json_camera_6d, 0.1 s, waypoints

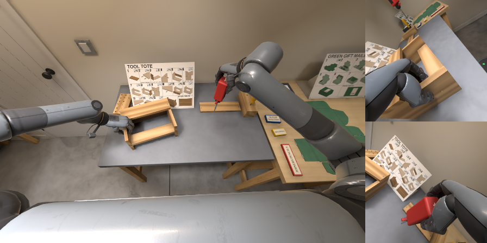R 172 -149 594, -1 51 86, -32 -81 48, 35, tips 7 20 122, 26 71 124, 6 72 124, -14 43 57. L -309 56 761, 0 53 85, -94 28 -18, 17, tips 17 -30 124, 25 -62 125, 6 -64 125, -14 -62 121. Base. Head -2 58. Camera 783, 0 -53 -85
{"right": {"position": [0.172, -0.149, 0.594], "rotation": [-0.947, 0.273, -0.169, -0.321, -0.814, 0.485], "gripper": 0.035, "thumb": [0.007, 0.020, 0.122], "index": [0.026, 0.071, 0.124], "middle": [0.006, 0.072, 0.124], "ring": [-0.014, 0.043, 0.057]}, "left": {"position": [-0.309, 0.056, 0.761], "rotation": [0.330, 0.800, -0.501, -0.944, 0.277, -0.179], "gripper": 0.017, "thumb": [0.017, -0.030, 0.124], "index": [0.025, -0.062, 0.125], "middle": [0.006, -0.064, 0.125], "ring": [-0.014, -0.062, 0.121]}, "base": [0.000, 0.000, 0.000], "head": [-0.043, 1.008]}

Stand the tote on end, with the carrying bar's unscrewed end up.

{"right": {"position": [0.171, -0.149, 0.592], "rotation": [-0.947, 0.273, -0.168, -0.321, -0.814, 0.484], "gripper": 0.020, "thumb": [0.016, 0.061, 0.107], "index": [0.024, 0.049, 0.117], "middle": [0.006, 0.051, 0.114], "ring": [-0.013, 0.042, 0.057]}, "left": {"position": [-0.310, 0.056, 0.761], "rotation": [0.331, 0.800, -0.501, -0.944, 0.277, -0.180], "gripper": 0.015, "thumb": [0.017, -0.034, 0.124], "index": [0.025, -0.064, 0.125], "middle": [0.006, -0.065, 0.125], "ring": [-0.014, -0.063, 0.121]}, "base": [0.000, 0.000, 0.000], "head": [-0.046, 1.002]}
